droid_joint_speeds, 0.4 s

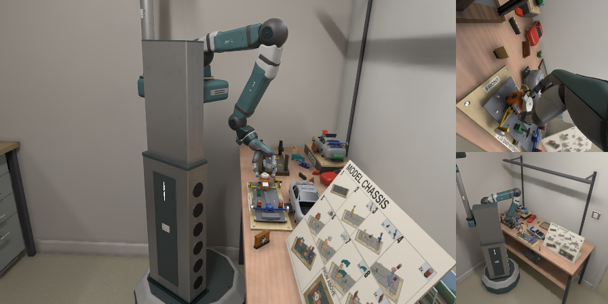R joints 89 71 137 -76 -44, 53 -347 78, -41 -30 -86, 57 -82 1, 27, tips 15 18 124, 15 75 126, 7 44 69. Torso joints 835. Base. Camera -936 -887 539, 77 56 -32, 60 -80 3

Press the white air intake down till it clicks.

[0.01, -0.03, 0.01, 0.03, 0.06, 0.73, 0.000, 0.000, 0.000, 0.000, 0.000, 0.000, -0.003, 0.001, 0.006, 0.000, 0.000, 0.000, 0.000]
